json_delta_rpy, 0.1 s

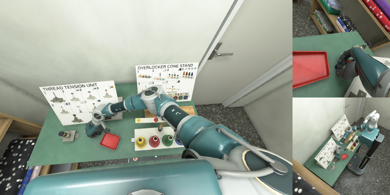R 292 305 24, 0 0 -100, -49 87 0, 25, tips 15 28 124, 23 66 125, 7 68 125, -10 40 65, -21 39 59. Base. Head -5 60. Camera 120 -5 757, 49 -4 -87, -9 -100 0

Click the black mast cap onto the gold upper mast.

{"arm": {"position": {"x": -0.1, "y": 0.2, "z": -1.4}, "grip": 0.21, "index": {"index_x": -0.5, "index_y": -1.4, "index_z": 0.8}, "middle": {"middle_x": 0.0, "middle_y": -1.5, "middle_z": 0.5}}}
